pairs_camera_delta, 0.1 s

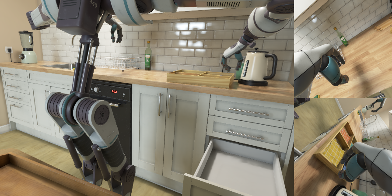R 528 -184 1168, 34 74 58, -84 -4 54, 27, tips 21 34 153, 30 81 154, 6 81 154. L -244 -457 1507, -3 97 25, -47 21 -86, 45, tips 21 -25 153, 30 -91 155, 6 -90 154. Base. Camera 1128, 3 -97 -25

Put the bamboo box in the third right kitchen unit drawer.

R: position x=+10 y=+4 z=+26 rotation rx=+0.1 ry=+0.2 rz=-0.2 grip=+1 thumb thumb_x=+0 thumb_y=+0 thumb_z=+0 index index_x=+0 index_y=+0 index_z=+0 middle middle_x=+0 middle_y=+0 middle_z=+0 | L: position x=+0 y=+0 z=+0 rotation rx=+0.0 ry=+0.0 rz=-0.1 grip=-1 thumb thumb_x=+0 thumb_y=+0 thumb_z=+0 middle middle_x=+0 middle_y=+0 middle_z=+0 | base forward=+0 left=+0 turn_left=+0.0
